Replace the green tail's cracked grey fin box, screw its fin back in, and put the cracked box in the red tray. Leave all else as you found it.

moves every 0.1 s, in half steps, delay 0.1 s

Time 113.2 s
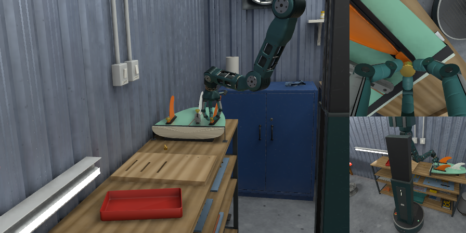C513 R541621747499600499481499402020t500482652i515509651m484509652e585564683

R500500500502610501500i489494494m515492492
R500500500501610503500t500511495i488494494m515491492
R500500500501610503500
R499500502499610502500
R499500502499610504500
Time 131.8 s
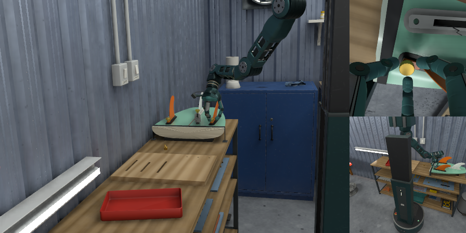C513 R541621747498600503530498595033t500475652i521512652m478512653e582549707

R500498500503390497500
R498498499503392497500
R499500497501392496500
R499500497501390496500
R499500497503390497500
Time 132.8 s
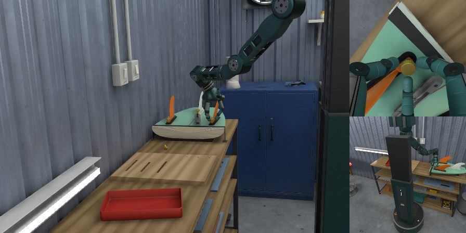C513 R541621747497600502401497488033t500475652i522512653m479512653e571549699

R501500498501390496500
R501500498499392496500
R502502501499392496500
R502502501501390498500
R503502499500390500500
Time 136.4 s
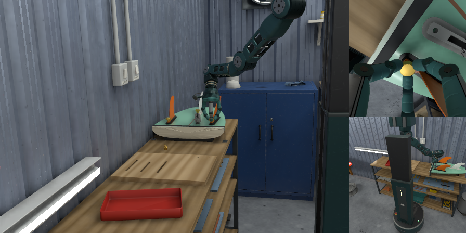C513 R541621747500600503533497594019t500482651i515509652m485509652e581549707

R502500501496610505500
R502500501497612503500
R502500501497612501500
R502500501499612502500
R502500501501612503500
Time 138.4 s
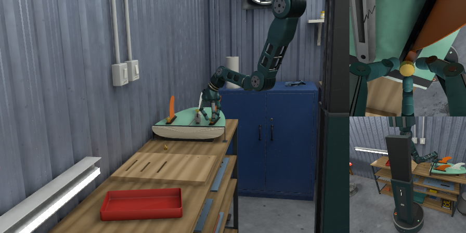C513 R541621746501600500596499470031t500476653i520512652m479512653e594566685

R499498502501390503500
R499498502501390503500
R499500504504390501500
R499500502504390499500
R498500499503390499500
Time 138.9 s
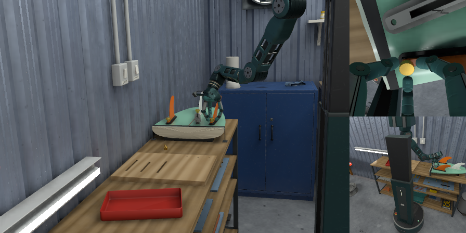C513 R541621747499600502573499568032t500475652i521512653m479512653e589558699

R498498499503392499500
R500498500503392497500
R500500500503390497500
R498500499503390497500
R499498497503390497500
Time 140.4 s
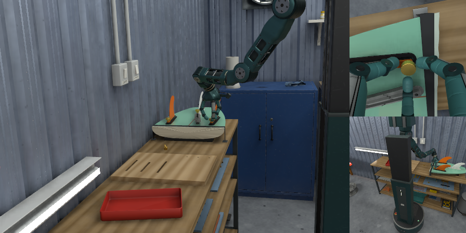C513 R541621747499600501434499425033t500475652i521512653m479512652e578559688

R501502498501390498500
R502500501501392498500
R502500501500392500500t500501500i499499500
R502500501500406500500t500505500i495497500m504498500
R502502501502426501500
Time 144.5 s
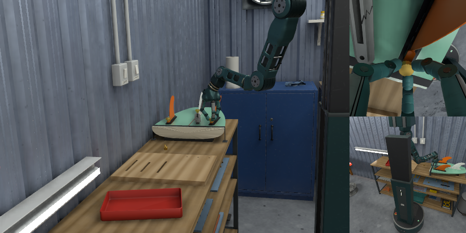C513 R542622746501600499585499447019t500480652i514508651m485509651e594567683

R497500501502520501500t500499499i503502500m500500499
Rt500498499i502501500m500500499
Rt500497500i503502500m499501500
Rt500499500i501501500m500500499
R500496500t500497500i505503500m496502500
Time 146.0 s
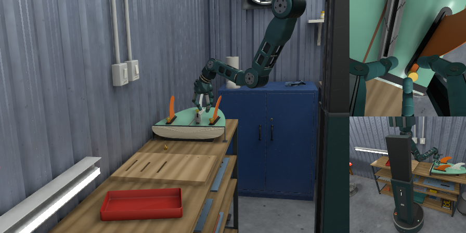C513 R532609758510596527599494485037t500474652i523513653m477513652e585562690

R469504545534430477500
R475506540529440480500
R480506531524450483500
R487504521516468490500
R496502507508488496500
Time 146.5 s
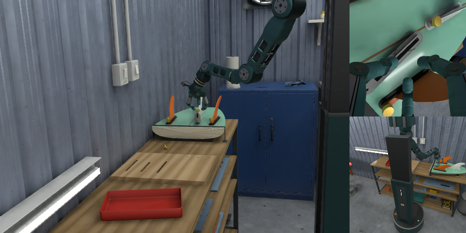C513 R525610769505584555591474533037t500474652i523513653m477513652e581558693

hold
R501500498
hold
R500512500
R499528502
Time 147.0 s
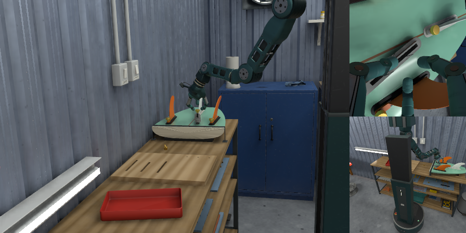C513 R525610770503582558588471537037t500474652i523513653m477513652e581558693

R497536501499500502500
R497536501
R499530502
R500522500t500501500i499499500m501499500
R500516500t500505500i496497500m504498500
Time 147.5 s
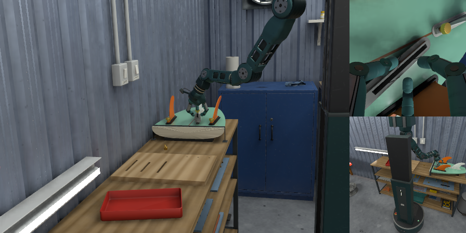C513 R524619770503582557589472537037t500474652i523513653m477513652e581558694

R498512499
Rt500505500i495497500m504498500
R500502500t500504500i496497500m504497500
Rt500503499i496498499m504498499
Rt500506497i492496496m509495496
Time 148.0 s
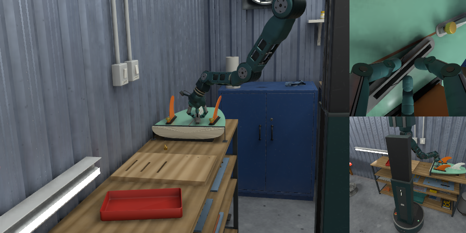C513 R524621770502582557589472537026t500480652i518510653m481511653e580557694

Rt500507497i493496496m509495495
Rt500505498i496498498m507496497
hold
R500502500
hold
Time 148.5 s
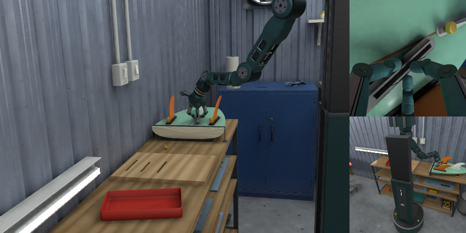C513 R524621771502582557589472537020t500480652i511506649m481511653e580557695

Rt500506498i499500500m508495497
Rt500507497i498499499m510495496
Rt500508497i497498498m511494495
Rt500510496i495497497m513492493
Rt500511495i495497497m515492492
hold
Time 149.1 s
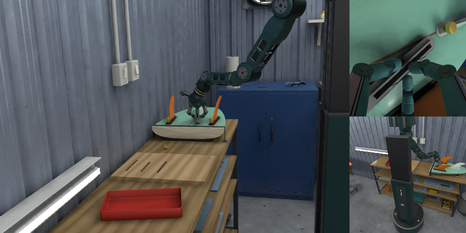C513 R524621770502582557589472537018t500480652i508505648m481511653e580557695

R500500500
R500498500
R500494500t500509496i502501501m512493494
R500486500t500506498i506504504m507496497
R500478500t500505498i507504504
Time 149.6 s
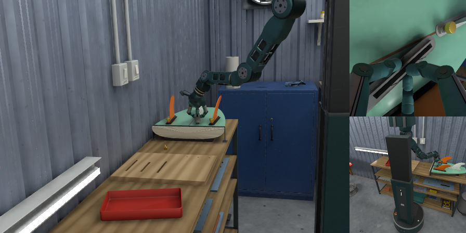C513 R524620770502582557589472537017t500480652i507504647m481511653e581558694

R500474500
R500466500i502501501
R500466500
R500480500
hold
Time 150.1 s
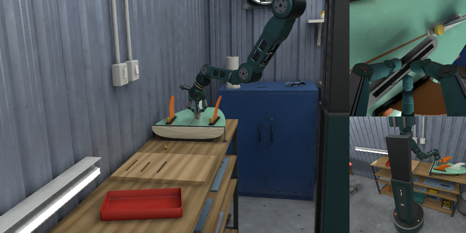C513 R524613770502582557589472537021t500480652i512507650m481511653e581558694

hold
R511482487
R522464471
R534452458t500506498
R541442450t500507497i498499499m509495496
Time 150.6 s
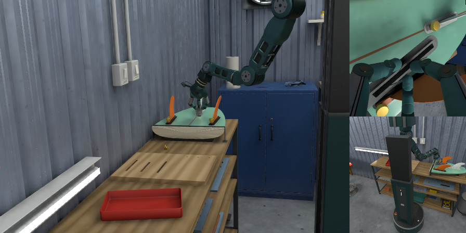C513 R528606765502582557589472537021t500480652i512507650m481511653e585562688

R545436445t500508497i497498498m510494495
R545434443t500509496i495497497m512493494
R545434445t500510495i495497497m513492493
R541438450t500512495i495497498m514492493
R537448457i497498499
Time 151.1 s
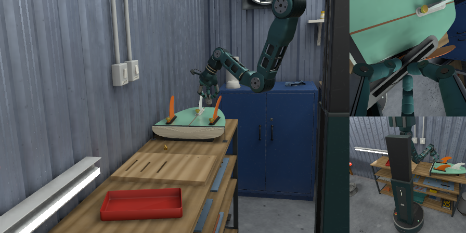C513 R539590751502582557589472537017t500480652i507504647m482511653e592567681

R530460465
R514478481
R504494495
Rt500510496i502501501m512493494
Rt500506497i506504503m508495496
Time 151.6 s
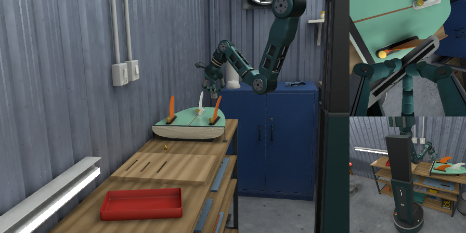C513 R544583745502582557589472537015t500480653i504503646m482511653e594569678

Rt500505498i508504504m506496497
hold
R500498500i503502501
hold
R500498500
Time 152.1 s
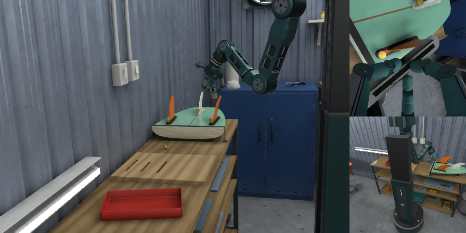C513 R544583745502582557589472537020t500480653i512507650m482511653e594569678

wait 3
B500500501
B500500506
B500500514
B500500523
R499500497 B500500530
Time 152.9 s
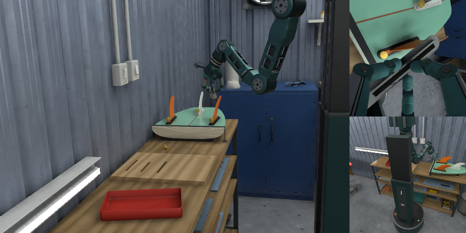C513 R542582743501582557588472539021t500480653i512507650m482511653e593568677

B500500536
B500500542
B500500548
B500500554
R499500497 B500500559
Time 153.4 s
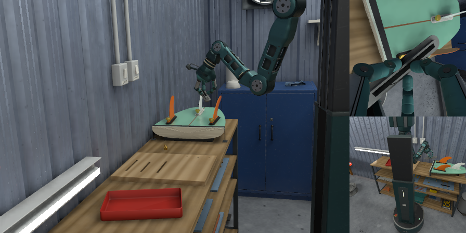C513 R528582727492582557580472553021t500480653i512507650m482511653e589569669

B500500564
B500500569
B500500573
B500500576
B500500578
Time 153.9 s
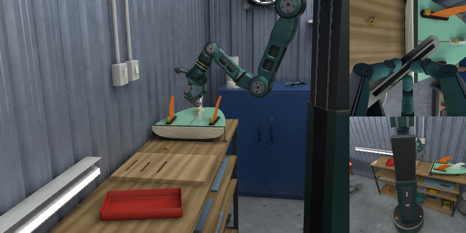C513 R512583697477582553564472572021t500480653i512507650m482511653e586569657

B500500580
B500500582
B500500583
B500500582
B500500582
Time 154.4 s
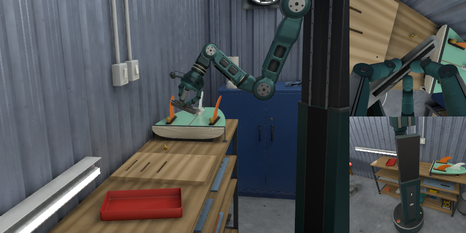C513 R505583662464582544541472586021t500480653i512507650m482511653e586569645

B500500581
B500500579
B500500576
B500500573
B500500569
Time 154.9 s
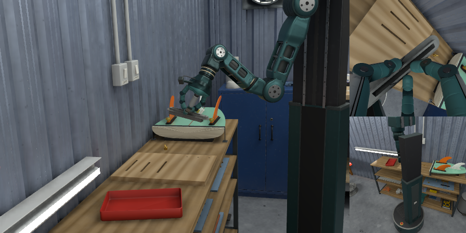C513 R509583619451582530511472595021t500480653i512507650m482511653e592569629

B500500564
B500500559
B500500554
B500500548
B500500542
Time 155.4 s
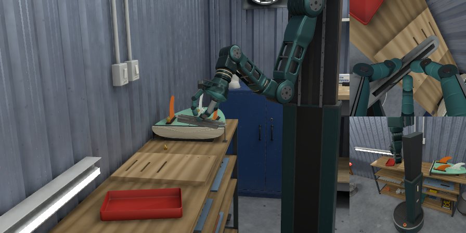C513 R519583593446582519490472595021t500480653i512507650m482511653e597569622

R499500502 B500500536
B500500529
B500500522
B500500514
R499498502 B500500507
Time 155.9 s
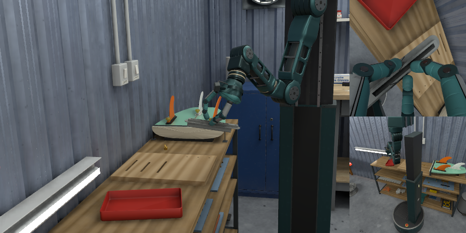C513 R527583579444582511477472593021t500480653i512507650m482511653e601569617

B503500502
R497500501 B510500501
B520500502
R498502493 B531500504
B540500505
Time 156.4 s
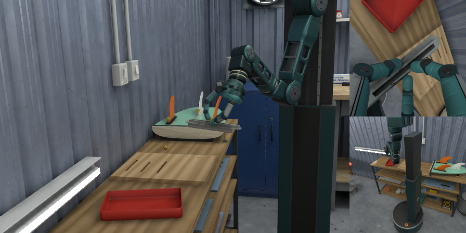C513 R526582573444582510476472593021t500480653i512507650m482511653e599569610

B547500506
B554500507
B560500508
B563501509
B566501509
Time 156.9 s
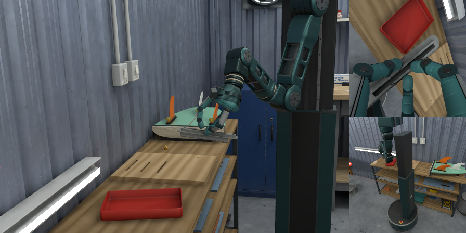C513 R518582542443582509474472592021t500480653i512507650m482511653e590568580

B567500507
B566500506
B563501509
B560501509
B555500506
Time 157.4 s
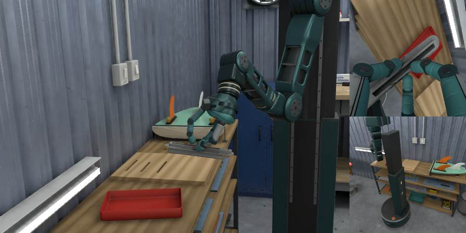C513 R510583504443582507471472591021t500480653i512507650m482511653e580568545

B548500504
B540500505
B531500505
B522500503
B512500502
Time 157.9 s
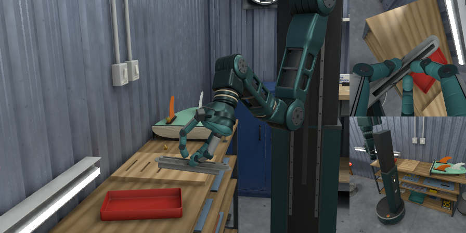C513 R505583481443582507470471591021t500480653i512507650m482511653e576568527

hold
hold
hold
hold
hold
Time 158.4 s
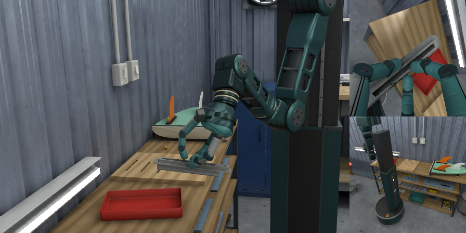C513 R505582479443582506469472591021t500480653i512507650m482511653e575568524

hold
hold
hold
hold
R491510516
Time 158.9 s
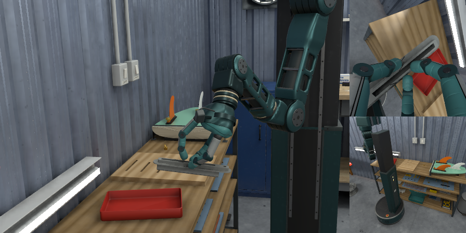C513 R505582479443582506469472591021t500480653i512507650m482511653e575569524

R480522531499500497500
R471530545499502496500
R465536556499502496500
R460544567
R455550576499502496500
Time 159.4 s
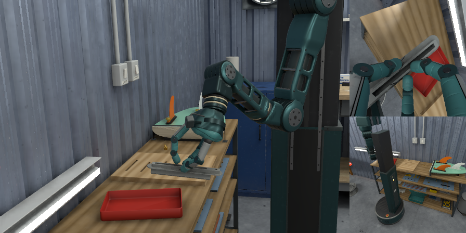C513 R499589488445583506469473591021t500480653i512507650m482511653e575569528

R451554581
R447558586499502497500
R446560590499504496500i499499500m507496497
R446558590499504496500t500507497i498499499m509495496
R446558590499504497500t500508496i496498498m510494495
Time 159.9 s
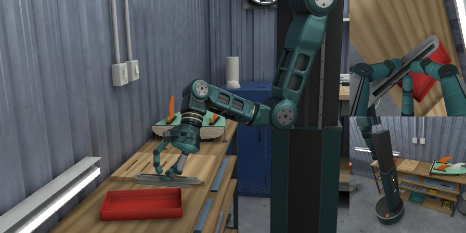C513 R484606514449586506470476592020t500480653i511507650m482511653e571569538

R449558589499504497500t500509496i496498498m512493495
R451552583499502496500t500510496i495497498m513493494
R454548578499502496500t500512495i496497498m514492493
R460544571499502496500
R466540561499502496500
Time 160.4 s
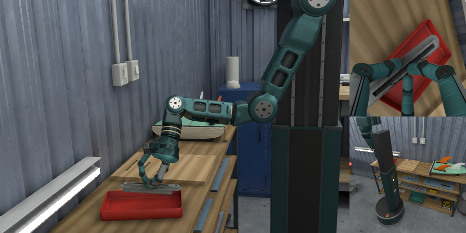C513 R471621537452588506472478593016t500480653i506503647m482511653e558564546

R472530548
R482522536501502498500
R492512518
R498502506t500510496i502501501m512493494
Rt500506497i506503503m508495496
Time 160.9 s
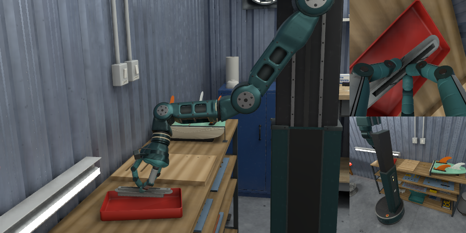C513 R466628547454589506472479594015t500480653i505503646m482511653e551559550

Rt500505498i507504504m506496497
hold
Ri503502501
R499500502
R496500505
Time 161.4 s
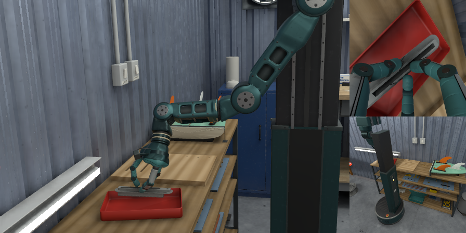C513 R466628547454589506473479594020t500479653i511507650m482510653e551559549

R494508511
R493522517499500497500
R493534517
R491536514t500506498i499499500m507496497
R495534509t500507497i497499499m509495496
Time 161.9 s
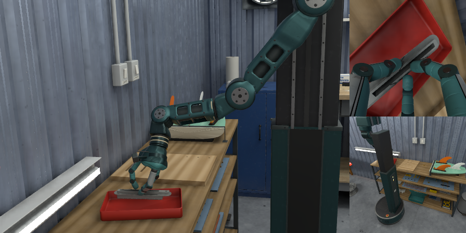C513 R465632551455589506472480594021t500479653i512507650m482510653e547556552

R499528504t500508496i496498498m510494495
R503522499t500507497i498499499m508495496
R503514499t500506498i502501501m506496497
R500510500
R500506500
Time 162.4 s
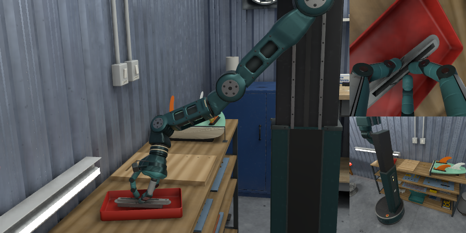C513 R464639552455589506472480594019t500479652i509505649m482510653e541550553

Rt500504498i502501501m505497497
Rt500499499i506504502m501500499
Rt500494500i511506503m496503500
R500500500t500492500i512507502m494504500
Rt500492500m493504500
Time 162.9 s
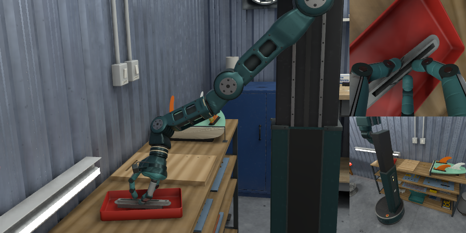C513 R464640552455589506472480594025t500478652i516509651m482511652e539549554

Rt500495500m496502500
Rt500499500
hold
Rt500501500
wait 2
R500492500t500494500i505503500m495503500
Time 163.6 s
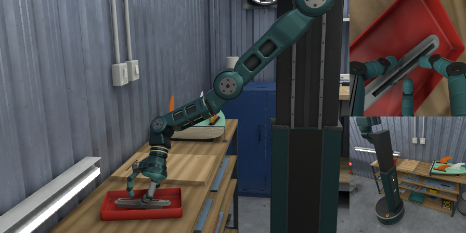C513 R464640552455589506472480594041t500471652i525514652m476514652e539549554

R500484500t500488500i510506500m490506500
R502474501t500486500i512507500m488507500
R503466499
R513454498
R526442498499500497500
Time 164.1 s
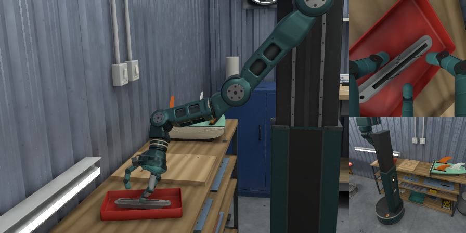C513 R464633552455589506472480594068t500457652i536521653m464521652e545554553

R538432499
R547428498
R549430497
R547432496
R540442498502500501500
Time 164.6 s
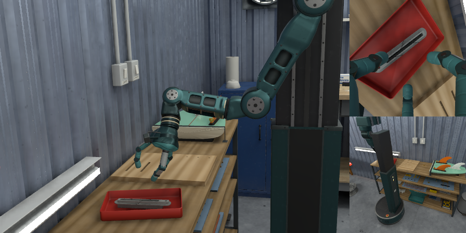C513 R477612551456590505472481594070t500457652i537522652m463521652e562565550

R532456498
R519476500
hold
hold
R498500499
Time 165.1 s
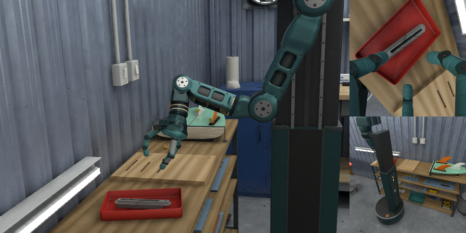C513 R482606551456590506472480594070t500457652i537522652m463521652e565567549

hold
hold
hold
hold
hold
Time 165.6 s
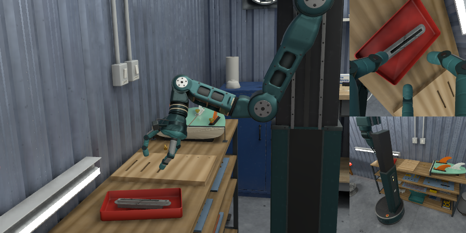C513 R482606550456590506472480594070t500457652i537522652m463521652e565567549

hold
hold
hold
hold
hold
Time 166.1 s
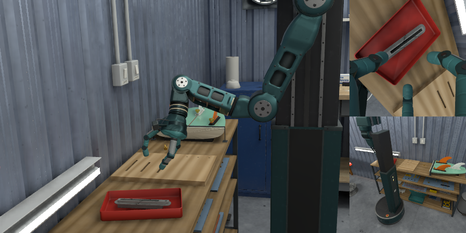C513 R482606550456590506472480594070t500457652i537522652m463521652e565567549

done
